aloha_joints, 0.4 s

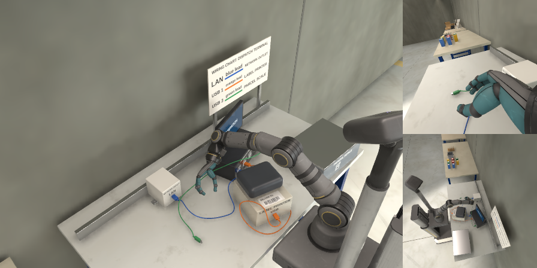R joints -11 44 -8 71 56 85 -45, 478 207 153, -70 32 -64, 55 82 -19, 34, tips 12 16 104, 18 63 105, 3 63 105. Torso joints 553. Base. Camera -192 847 1219, 57 -52 -64, -70 -71 -4
[-0.191, 0.761, -0.134, 1.243, 0.969, 1.488, -0.784, 0.42, 0.012, 0.016, 0.104, 0.018, 0.063, 0.105, 0.003, 0.063, 0.105, 0.553, 0.000, 0.000, 0.000]

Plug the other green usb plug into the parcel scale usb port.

[-0.303, 0.849, -0.026, 1.195, 0.915, 1.373, -1.151, 0.42, 0.012, 0.016, 0.105, 0.018, 0.063, 0.105, 0.004, 0.063, 0.105, 0.553, 0.000, 0.000, 0.000]
